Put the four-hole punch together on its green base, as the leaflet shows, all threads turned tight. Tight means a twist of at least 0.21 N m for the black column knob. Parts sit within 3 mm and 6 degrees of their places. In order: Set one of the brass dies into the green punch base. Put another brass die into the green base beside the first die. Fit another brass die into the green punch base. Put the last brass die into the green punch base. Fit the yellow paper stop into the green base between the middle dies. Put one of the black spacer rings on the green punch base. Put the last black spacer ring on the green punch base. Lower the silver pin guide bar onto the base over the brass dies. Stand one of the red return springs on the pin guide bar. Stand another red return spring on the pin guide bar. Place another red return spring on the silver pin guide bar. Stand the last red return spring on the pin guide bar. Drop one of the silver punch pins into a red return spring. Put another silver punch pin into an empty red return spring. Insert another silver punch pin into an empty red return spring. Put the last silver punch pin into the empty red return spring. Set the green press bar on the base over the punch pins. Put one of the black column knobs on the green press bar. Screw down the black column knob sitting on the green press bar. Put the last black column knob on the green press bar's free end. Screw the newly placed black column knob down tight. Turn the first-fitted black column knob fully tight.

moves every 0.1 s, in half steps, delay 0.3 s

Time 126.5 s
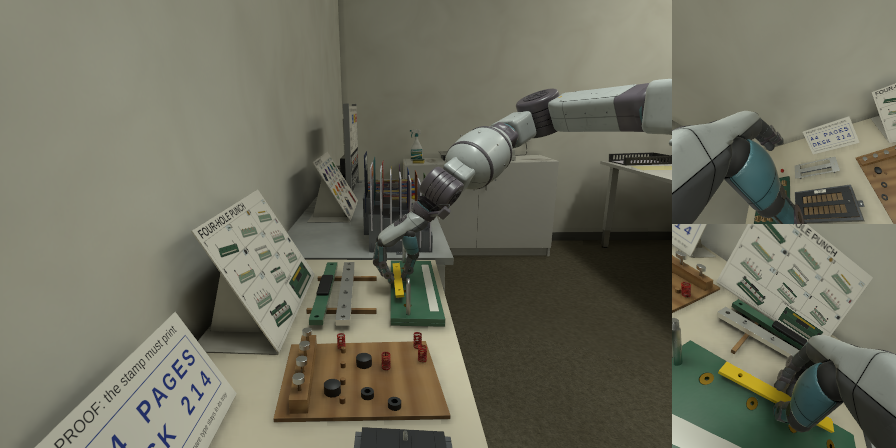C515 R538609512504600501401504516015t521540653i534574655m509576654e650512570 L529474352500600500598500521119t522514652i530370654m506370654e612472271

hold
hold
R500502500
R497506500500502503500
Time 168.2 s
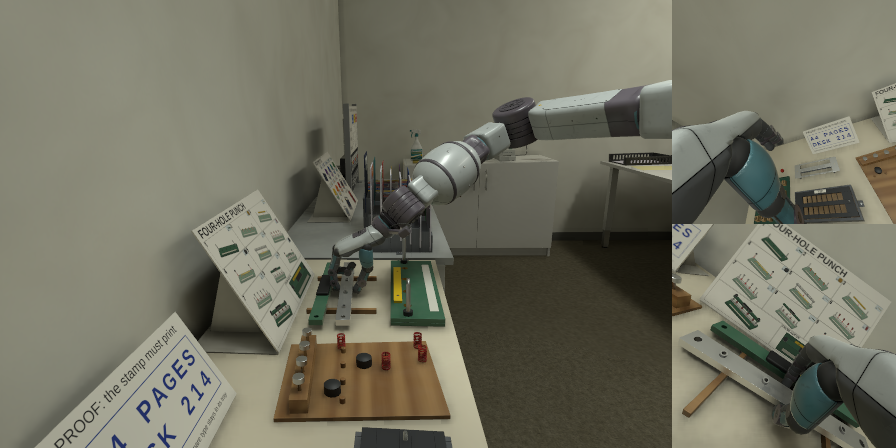C515 R505615511486599501401486505014t521536653i523586655m509554593e630517562 L529474351500600500598500521119t522514652i530370654m506370654e611472271

Rt502518495i503482496
Ri502483496m500500496
Rt502518495m500500496
Rt501518495m500500496
Rm500500496
R500496500m500500496
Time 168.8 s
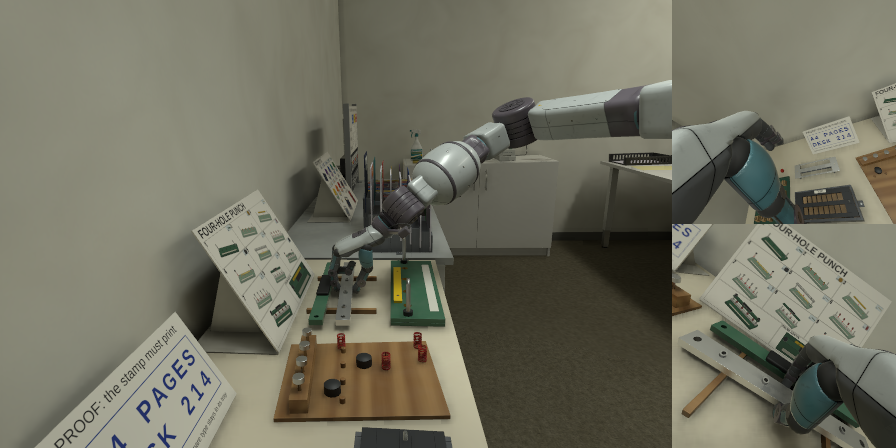C515 R505615511486599501401486505012t522537653i523584654m509554589e630517562 L529474352500600500598500521119t522514652i530370654m506370654e611472271

R500482500
R501464501m500500496
R511448500
R527440501
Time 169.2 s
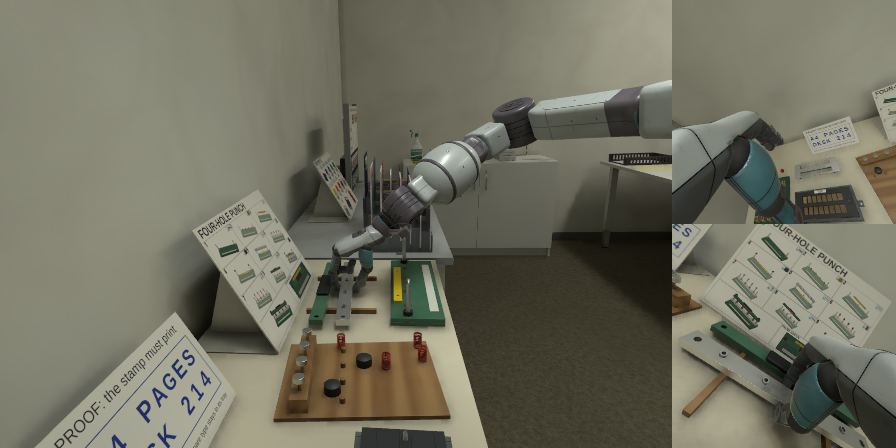C515 R505615511486599501401486505012t522537653i523584654m509554584e630517562 L529474352500600500598500521119t522514652i530370654m506370654e611472271

R550434500500502500500t502518495m500501498
R568432501500504500500
R579434501500504500500
R582438501
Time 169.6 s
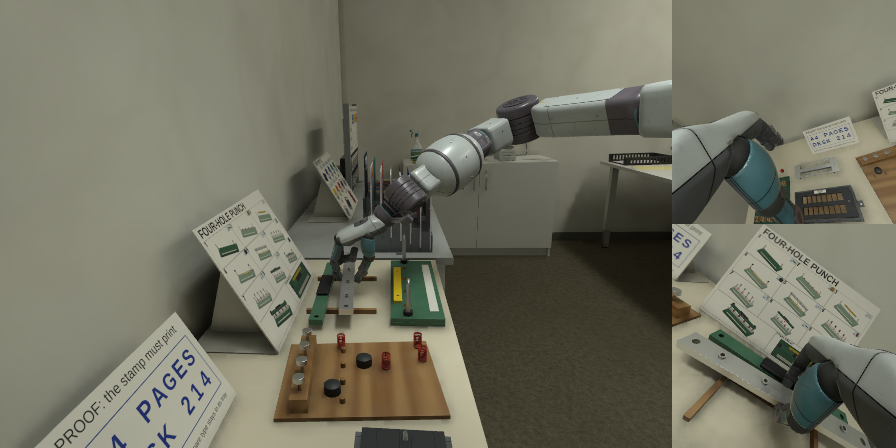C515 R508606511486599501401486505012t521537653i523584654m509554580e634515564 L529474352500600500598500521119t522514652i530370654m506370654e611472271

R585440501500504497500
R585442501500504497500
R585450501
R581464500501502499500
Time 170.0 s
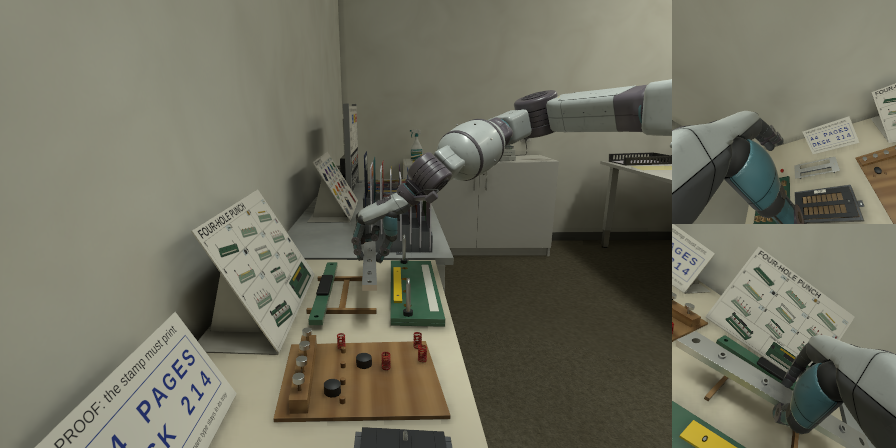C515 R523593511485599502401485508012t521537653i523584654m509555579e650512570 L529474352500600500598500521119t522514652i530370654m506370654e611472271

R555492500
R523518500500502497500
R503522500
hold
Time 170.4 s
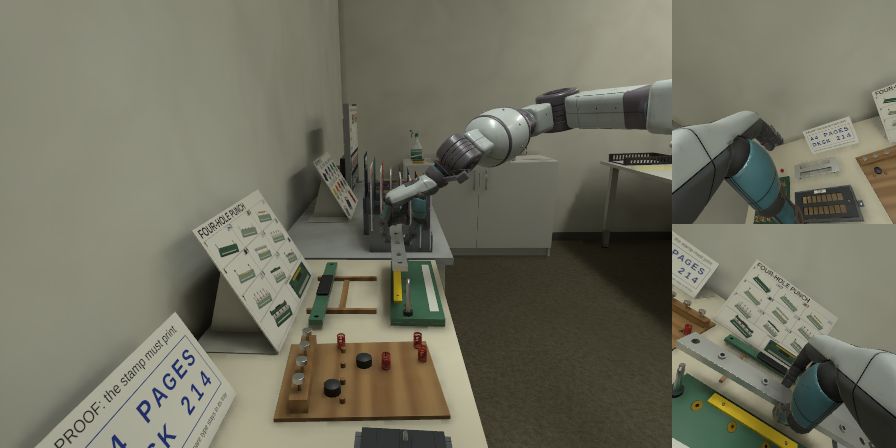C515 R541583511486599502402486510012t521537653i523584654m509555579e667510574 L529474352500600500598500521119t522514652i530370654m506370654e611472271

hold
hold
hold
hold
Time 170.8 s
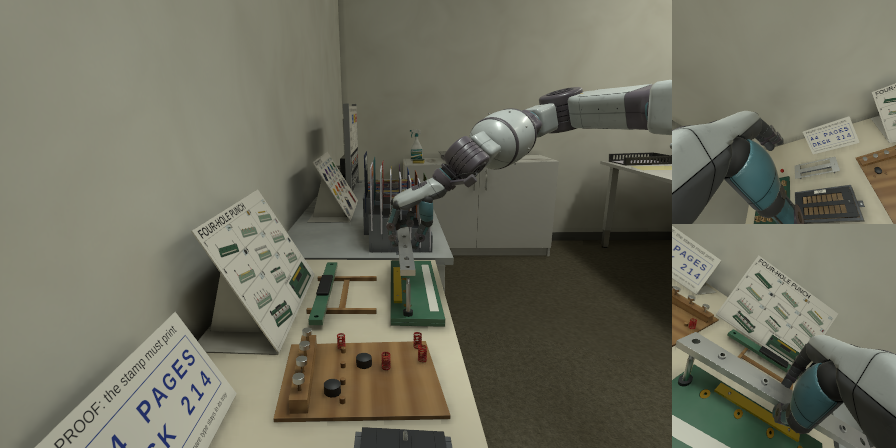C515 R543586511487599502402487511012t521537653i523584654m509555579e668510574 L528475352500600500598500521119t522514652i530370654m506370654e611472271

R500500500
R500502500499500501500
R503504500
R504504501
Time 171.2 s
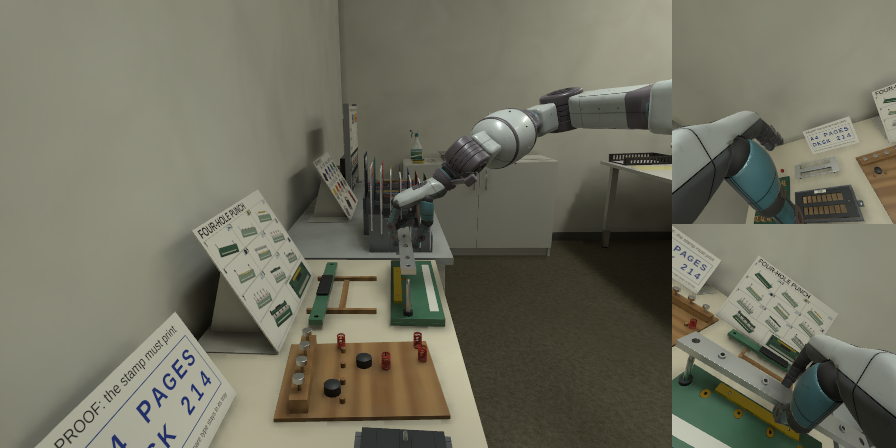C515 R544586511487599502402487511012t521537653i523584654m509555579e668510574 L529474352500600500598500521119t522514652i530370654m506370654e612472271

R504502498499502501500
R503502500
R503502500
R503504500
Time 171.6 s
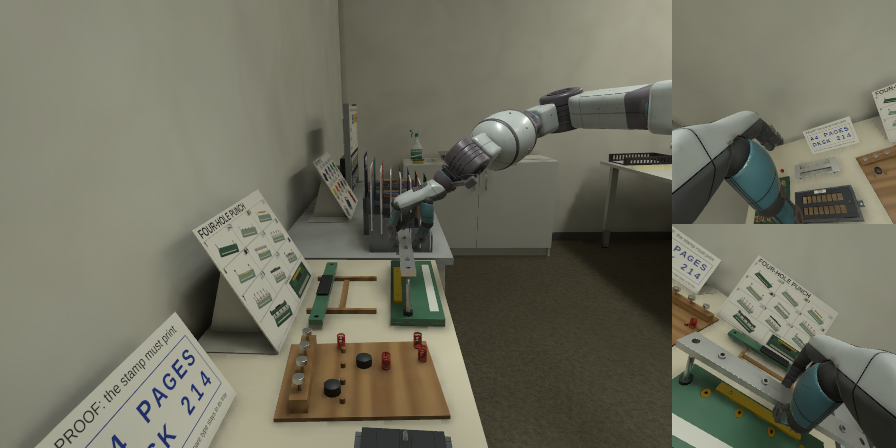C515 R544587512486599502402486511012t521537653i523584654m509555579e668510574 L529474352500600500598500521119t522514652i530370654m506370654e611472271

R503504500497500500500
R501506499
R500508500
R500508500
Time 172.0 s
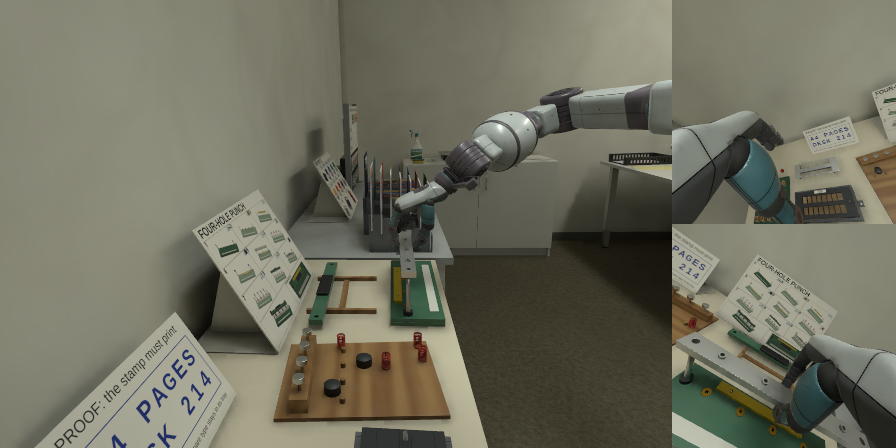C515 R544588512486599501402486512012t521537653i523584654m509555579e669510574 L529474352500600500598500521119t522514652i530370654m506370654e611472271

R501506501t503518495
R501506499
R501506499
R501508499
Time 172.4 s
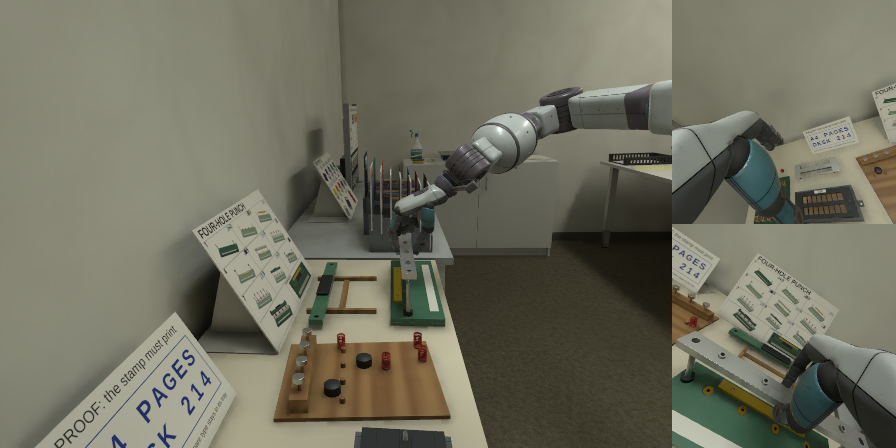C515 R544590512486599500402486513012t521537653i523584654m509555579e669510574 L529474352500600500598500521119t522514652i530370654m506370654e611472271

R500508500
R500508500
R500508500
R501510499
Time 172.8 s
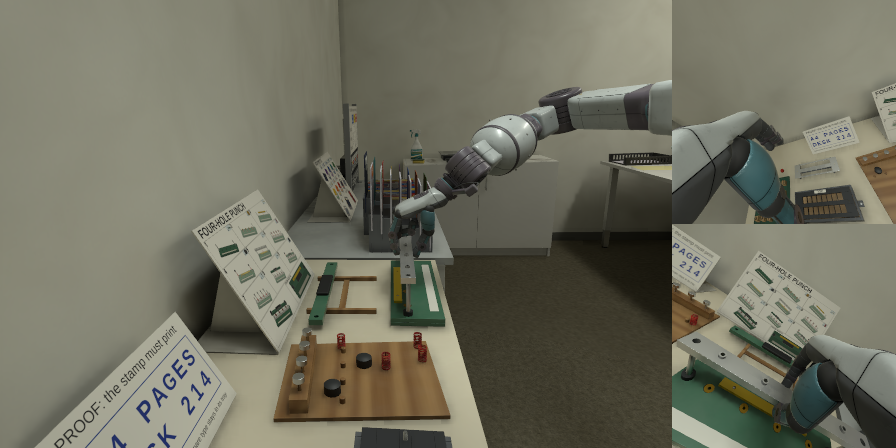C515 R545592511486599500402486513012t522537653i523584654m509555579e668511574 L529474352500600500598500521119t522514652i530370654m506370654e611472271

R501510499
R500510500
R500508500
R500508500
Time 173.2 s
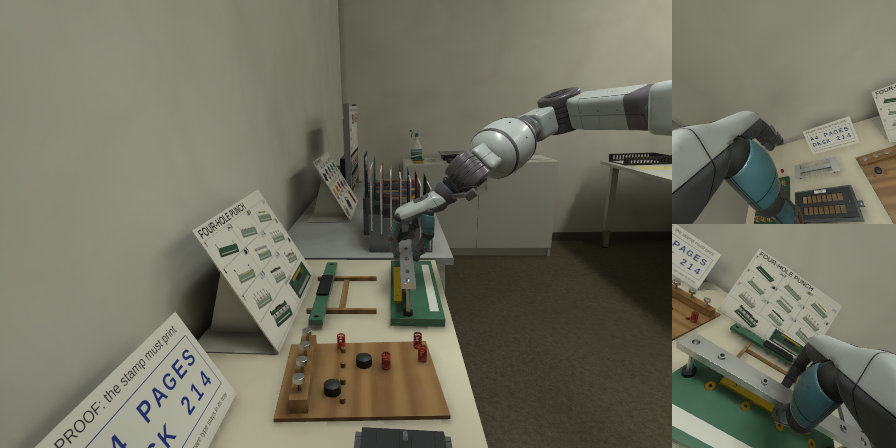C515 R545595511486599500402486512012t522537653i523584654m509555579e667511574 L529474352500600500598500521119t522514652i530370654m506370654e611472271

R500508500
R500508500
R500508500
R501510499
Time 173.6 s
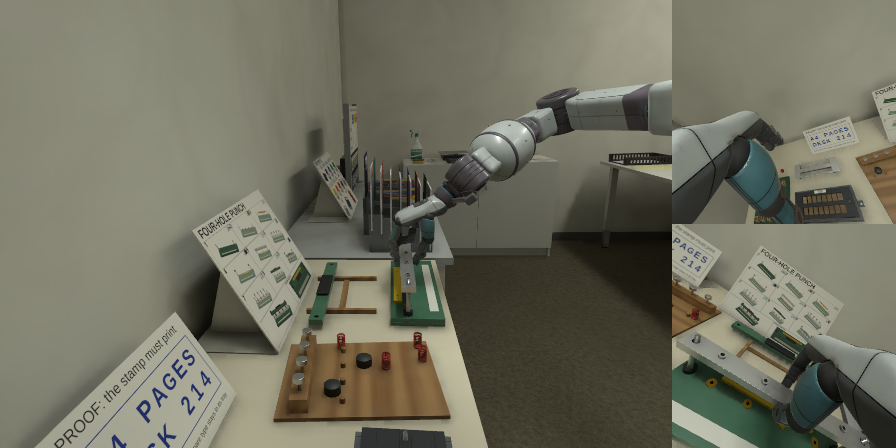C515 R545597511486599500402486512012t521537653i523584654m509555579e667511574 L529474352500600500598500521119t522514652i530370654m506370654e611472271

R501510499
R500510500
R500508500
R503508500
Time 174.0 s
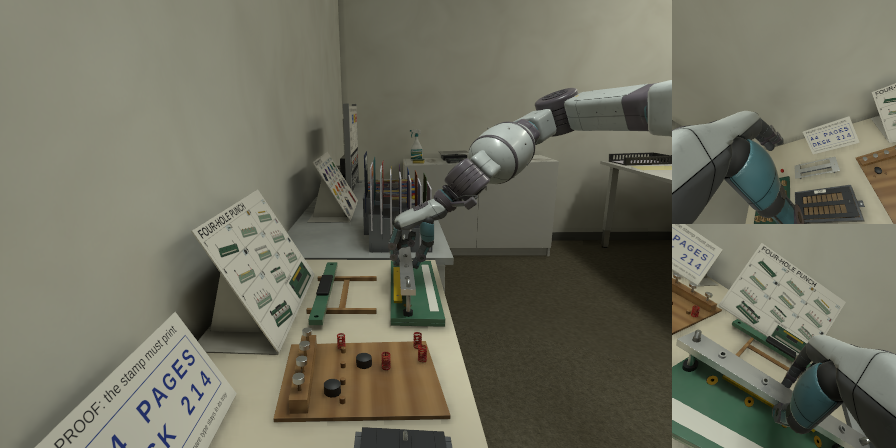C515 R544600511486599500402486513012t522537653i523584654m509555579e666512574 L529474352500600500598500521119t522514652i530370654m506370654e611472271

R503508500
R500510500
R500510500
R500510500
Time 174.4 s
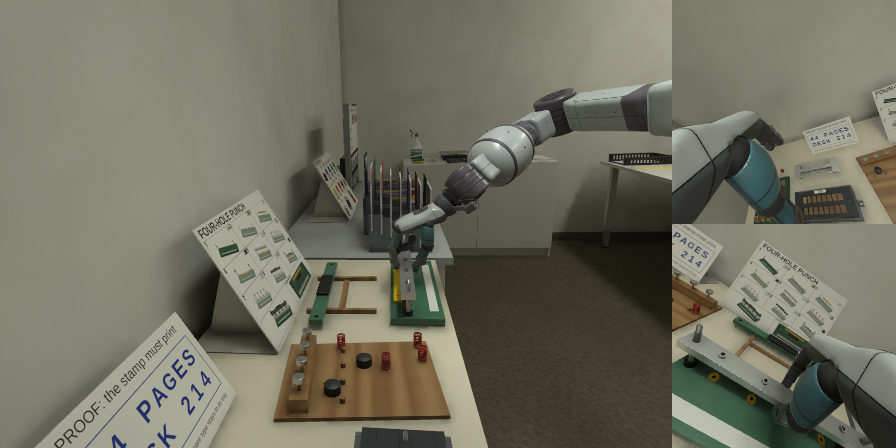C515 R544602512486599500402486512012t522537653i523584654m509555579e665512574 L529474352500600500598500521119t522514652i530370654m506370654e611472271

R500508500
R501508499
R501508499
R500510500
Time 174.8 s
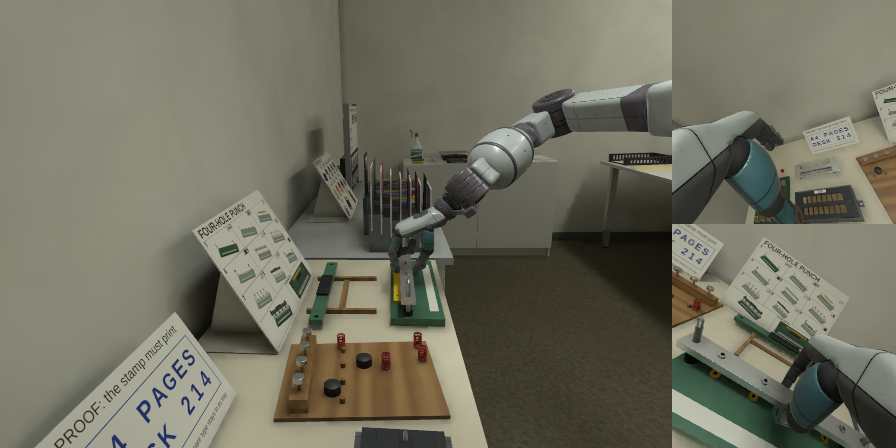C515 R545605512486599500402486512012t522537653i523584654m509555579e664512574 L529474352500600500598500521119t522514652i530370654m506370654e611472271

R500510500
R500508500
R500508500
R500506500
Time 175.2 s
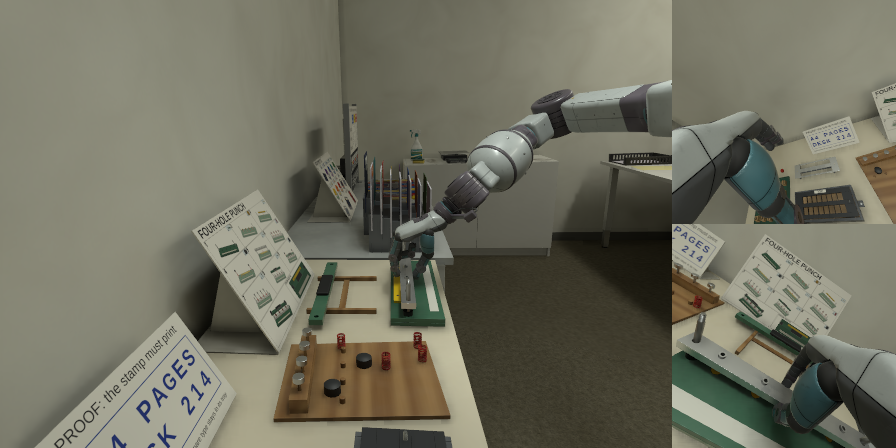C515 R545608512486599500402486512012t522537653i523584654m509555579e663513573 L529474352500600500598500521119t522514652i530370654m506370654e611472271

R500504500
hold
hold
R500502500t502512497i501489497
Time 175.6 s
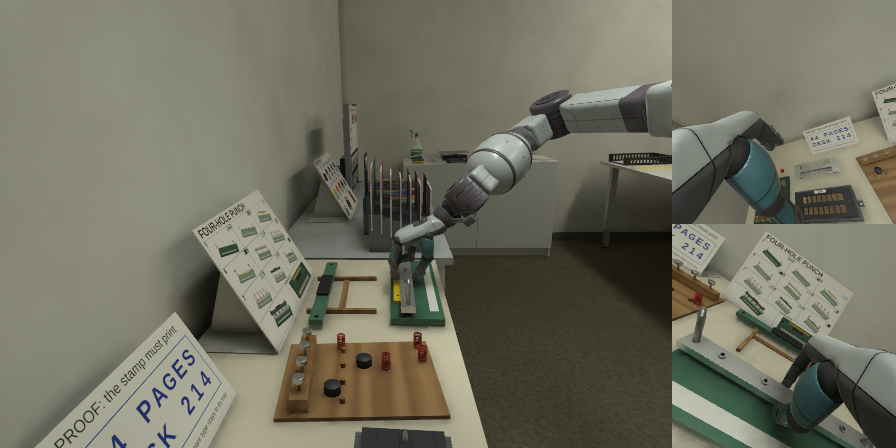C515 R544610512486599500402486512012t522537653i523584654m509555579e662513573 L529474352500600500598500521119t522514652i530370654m506370654e611472271

Rt500503499i500497499
Rt500499500i500501500
hold
Rt500499500
Rt500499500i500501500
Rt500497500i499503500
hold
Ri500502500m500500501
Rt500496500i500499500m500499507
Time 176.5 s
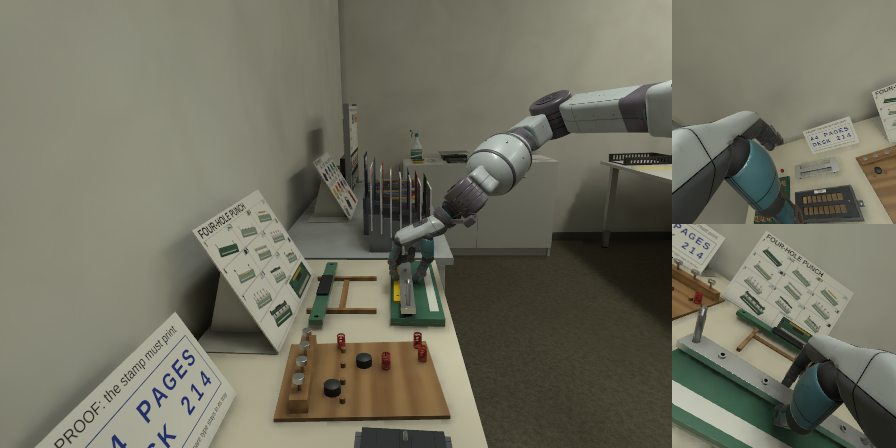C515 R544610512486599500402486512016t521534653i522586655m509555579e662513573 L529474352500600500598500521119t522514652i530370654m506370654e611472271

Ri500499500m500500507
Ri500498500m500500507
Ri500499500m500500507
Rm500499506
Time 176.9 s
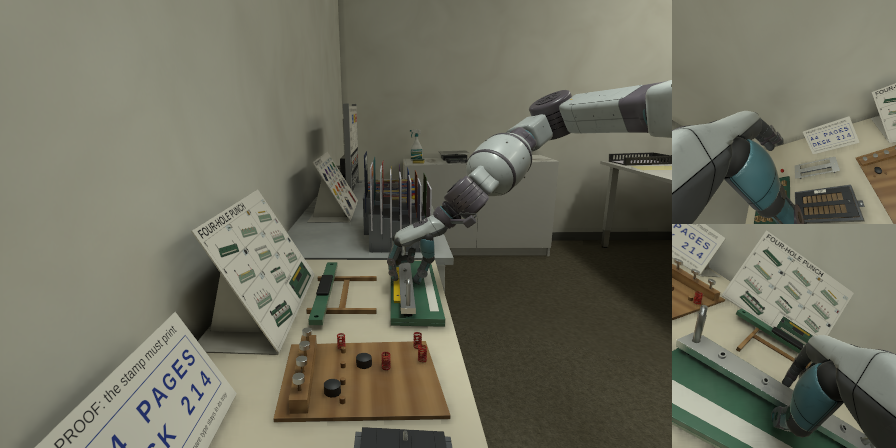C515 R544610512486599500402486513020t521531653i522588655m509554582e662513573 L529474352500600500598500521119t522514652i530370654m506370654e611472271

hold
R500496500m500500503
R501486501
R501476501
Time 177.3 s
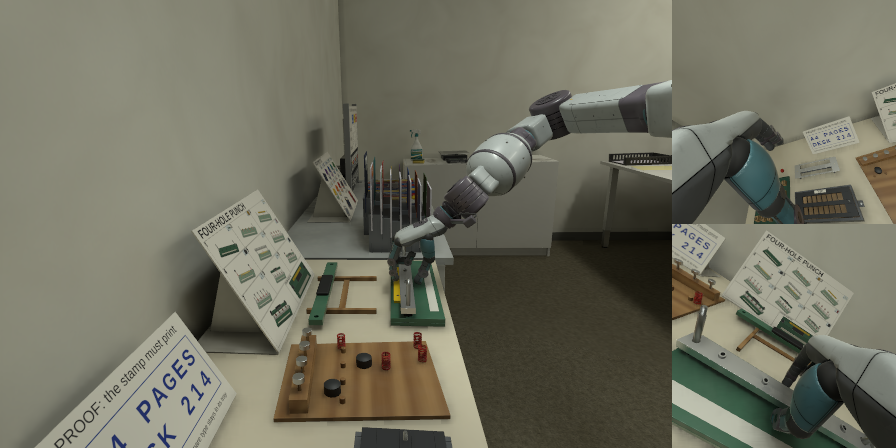C515 R544610512486599500402486513021t521529653i522587655m509554590e662513573 L529474352500600500598500521119t522514652i530370654m506370654e611472271

R500470500
R501474499
R500484500
hold
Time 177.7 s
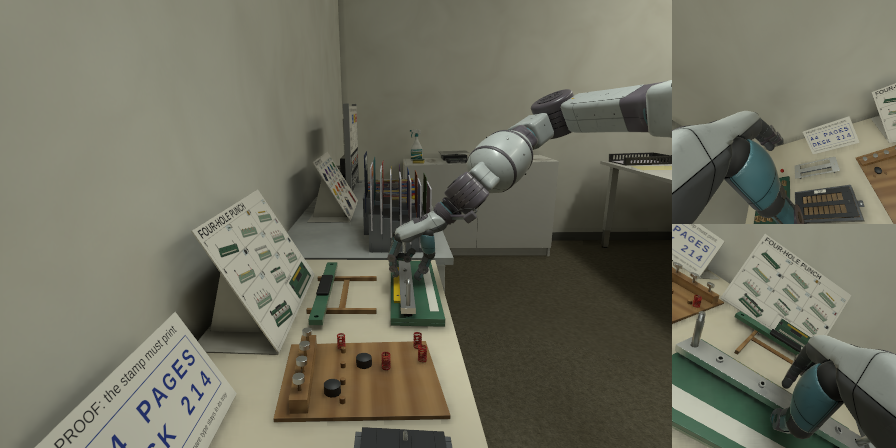C515 R545607512486599500402486513021t521529653i522587655m509554593e663513573 L529474352500600500598500521119t522514652i530370654m506370654e611472271

hold
hold
Ri500501500
Rt500493502i501509502m499501508
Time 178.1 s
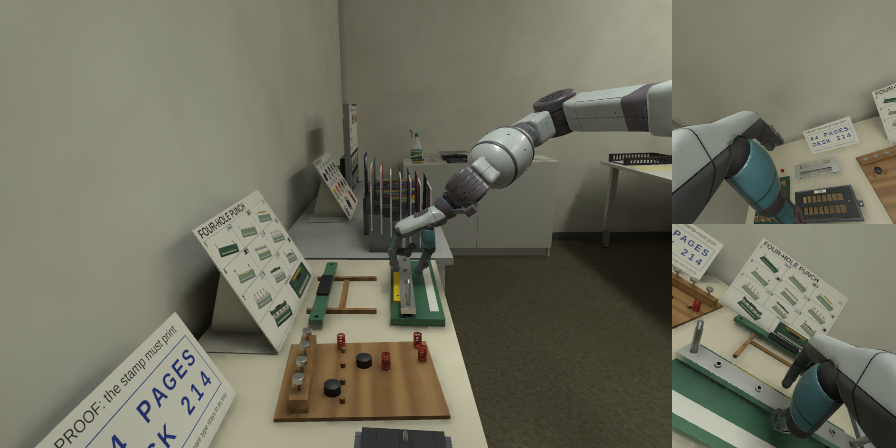C515 R545604512486599500402486513021t521529653i522587655m509554593e664512574 L529474352500600500598500521119t522514652i530370654m506370654e611472271

Rt500479503i503521503m498508531
Rt500466500i507534500m497538554
Rt501466497i508530498m500562551
Rt501476496i507519497m501562530
Ri505511498m503538510
Rt500495499m502521501
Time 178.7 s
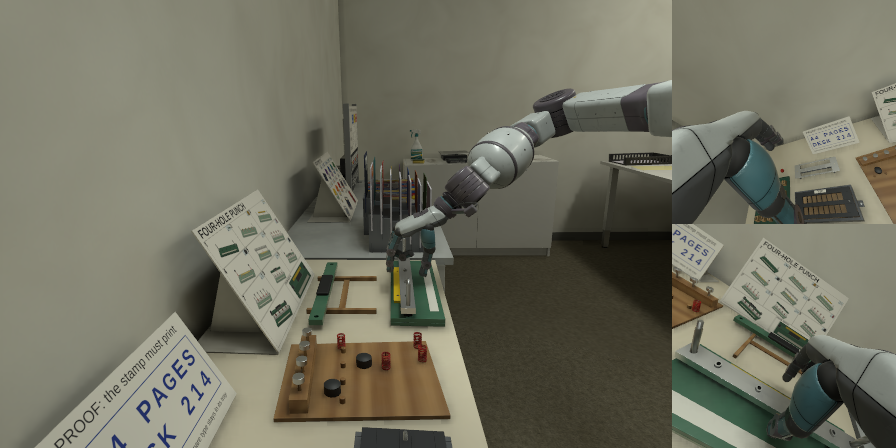C515 R545604512486599500402486513053t521511656i525608657m507561624e664512574 L529474352500600500598500521119t522514652i530370654m506370654e611472271

Ri502503499
hold
hold
R500482494t500503501i500497500m500497500
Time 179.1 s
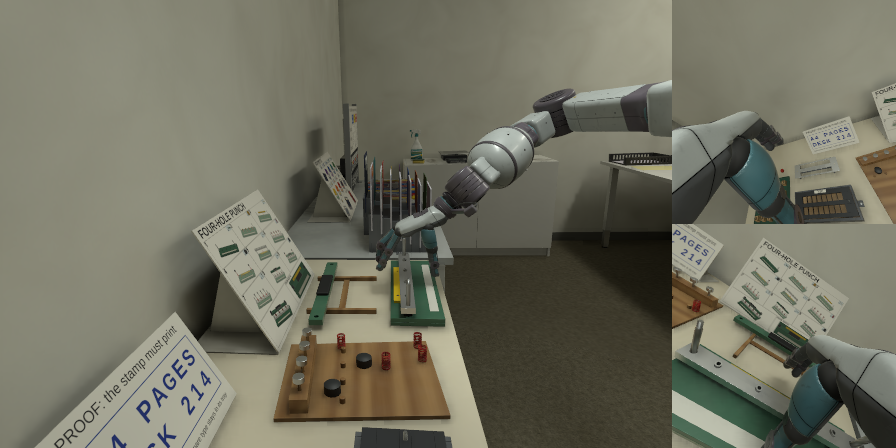C515 R545604512486599500402486513119t522487652i533630654m508624655e664512574 L529474352500600500598500521119t522514652i530370654m506370654e611472271

R501464487t500507502i500495500m500493500
R499460472501498499500t500510502i500492500m500490500
R499470458501496496500t500511501i501495499m500489500
R496476449t500510500i501498498m500489500
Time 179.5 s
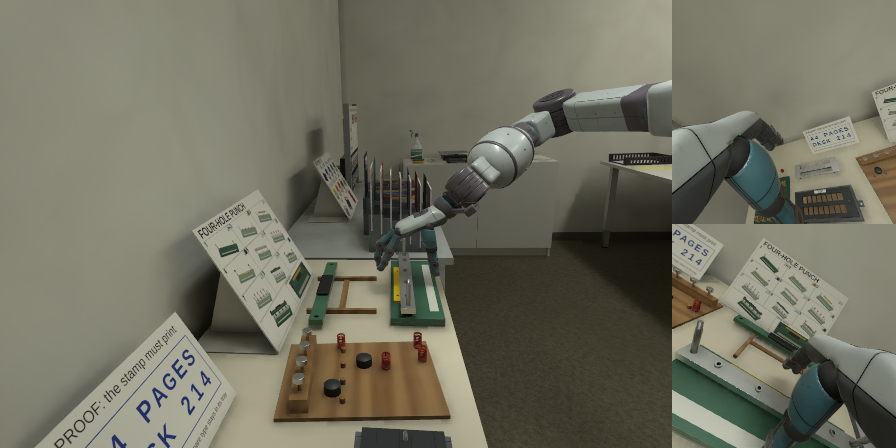C515 R545603511486599500402486513119t521487652i533625655m509629655e665512574 L529474352500600500598500521119t522514652i530370654m506370654e611472271

R495480445500496497500t500509499i500497498m500489500
R495482445500496497500t500509499i500494499m500489500
R497482445500496497500t500509500i500491500m500489500
R497484445500496497500t500510500i500490500m500488500
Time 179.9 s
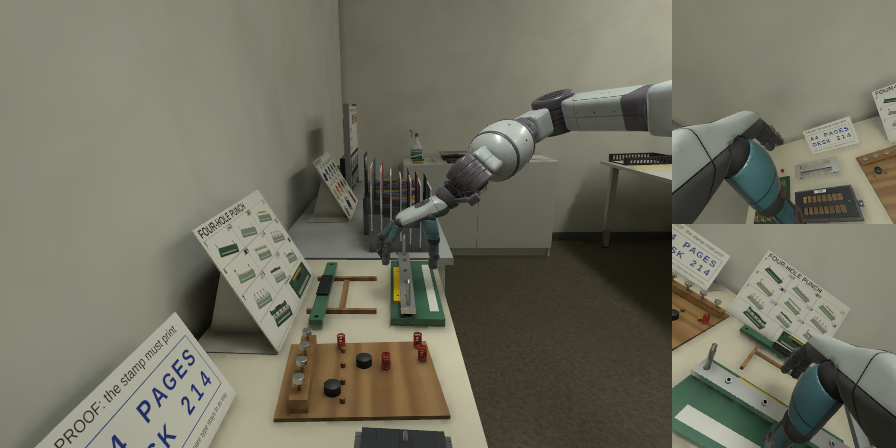C515 R544596503487599501401487511096t522499654i534616656m509616655e661512573 L529474351500600500598500521119t522514652i530370654m506370654e612472271

R496484444501496496500t500511500i500489500m500488500
R496486444500496494500t500510500i500489500m500488500e453498485
R496488444498496496500t500510500i500489500m500489500e454498484
R496488444500496497500t500509500i500489500m500489500e454500484
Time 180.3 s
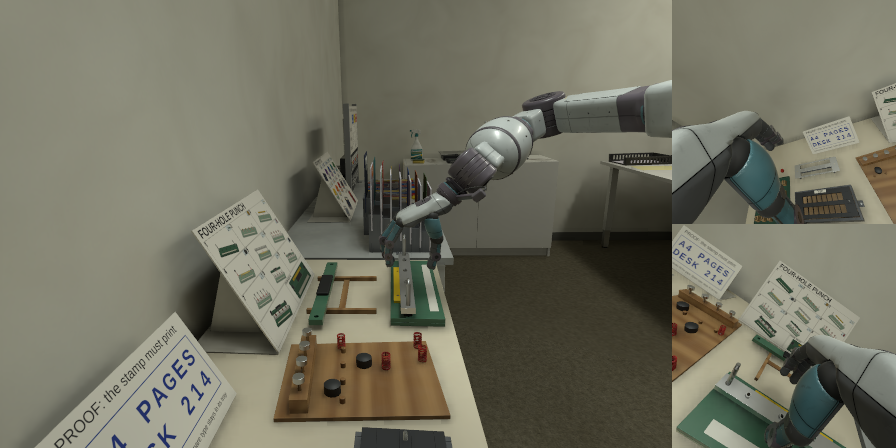C515 R543592492489599500401489508074t522510653i534607655m509603655e654513571 L529474352500600499598500521119t522514652i530370654m506370654e611472271

R497492442500496497500t500509500i500489500m500489500e452502481
R496492444500496497500t500509500i500489500m500494500
R496492444500494497500t500510500i500494500m500496500
R496496444501494496500t500503500i500494500
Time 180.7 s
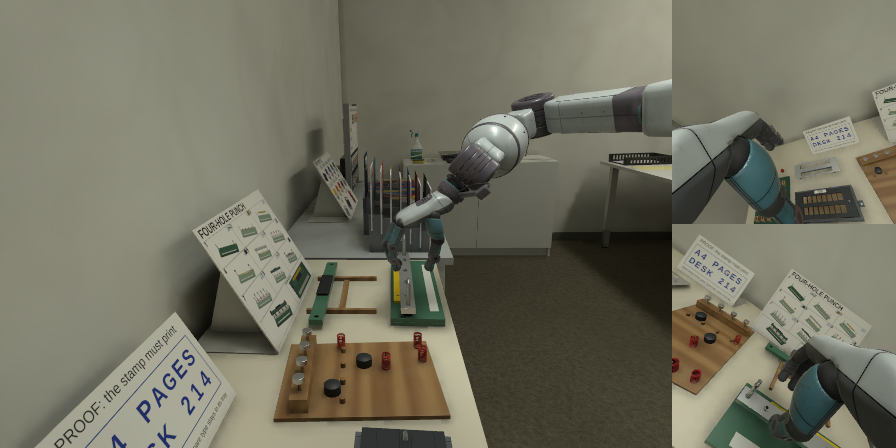C515 R543589480492600500400492505048t522522653i534593655m509588655e644513568 L529474352500600499598500521119t522514652i530370654m506370654e612472271

R496498441501496496500t500504500
R496500441500496497500t500501499m500498499
R497502442500496497500t500508498i499496499m500496498e448502470
R496506444500496497500t500502500i500500499m501500500e448498470
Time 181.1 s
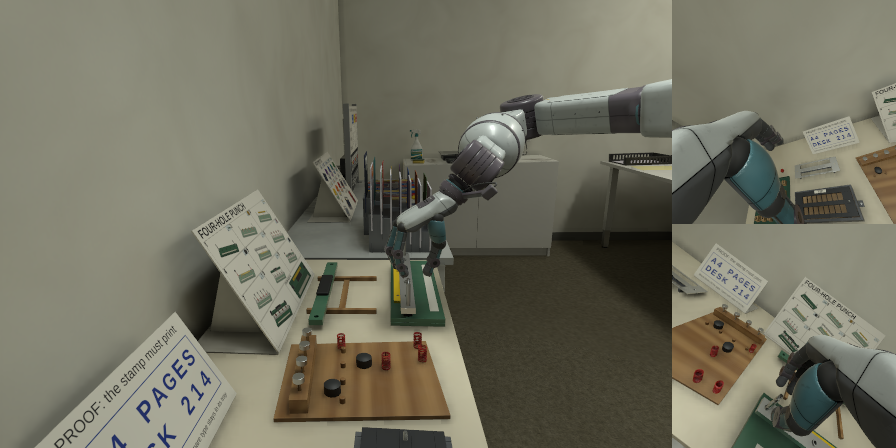C515 R542588468495600500400495501030t522532653i534583655m509581655e634514564 L529474352500600499598500521119t522514652i530370654m506370654e612472271

R496508444500496497500i500501500m500501501
R496516446501496496500m500502501
R496524449500496497500
R498536456500496497500
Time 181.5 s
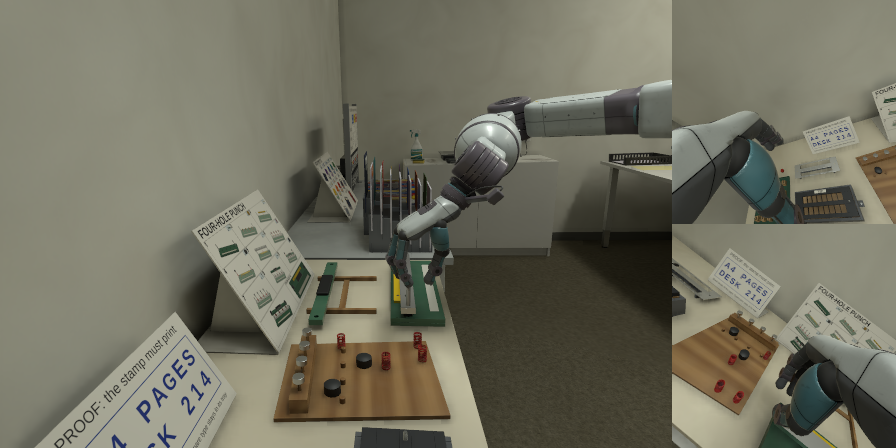C515 R541588456497600500400497499021t522537652i533579654m509579653e622515557 L529474352500600499598500521119t522514652i530370654m506370654e611472271

R498544468i500499500
R498546482
R500540492e490512490
R501524499
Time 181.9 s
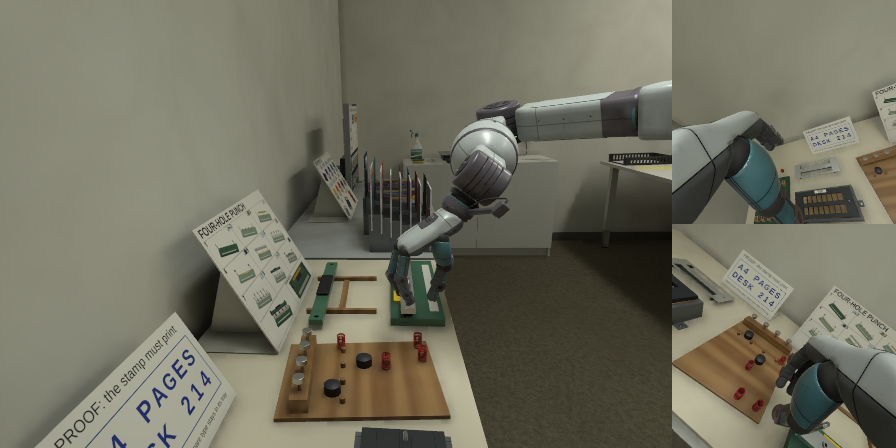C515 R540593445499600500400499496026t521535653i534581655m509580655e613518551 L529474351500600499598500521119t522514652i530370654m506370654e611472271

R500508500
hold
hold
R496518499
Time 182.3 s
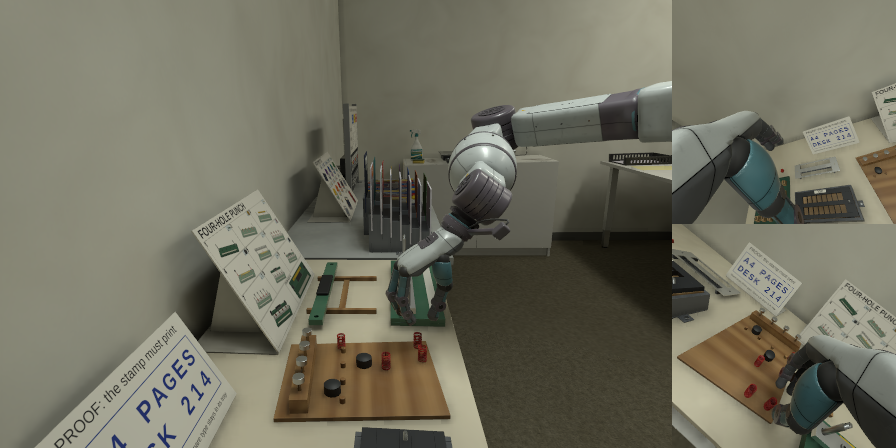C515 R540601442500600501400500496025t521535653i534580655m509580655e610521548 L529474352500600499598500521119t522514652i530370654m506370654e611472271

R493538499
R494548500
R496546502
R499538501
